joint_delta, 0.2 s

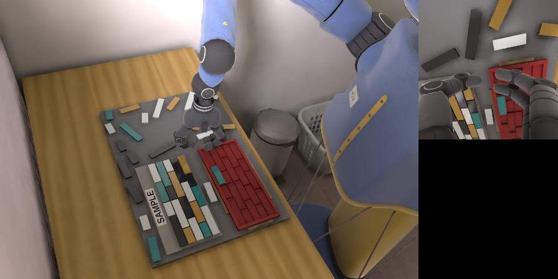R joints 115 22 -111 122 -68 14 0, 603 -9 52, -1 0 -100, -99 -15 1, 23, tips 0 -24 159, 15 22 160, -15 22 160. Torso joints 595. Base. Camera 684 786 1033, -9 -64 -76, -100 3 9

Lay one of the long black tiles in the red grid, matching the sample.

R501533481487494493504500t500500500i500500500m500500500 T498 B500500500
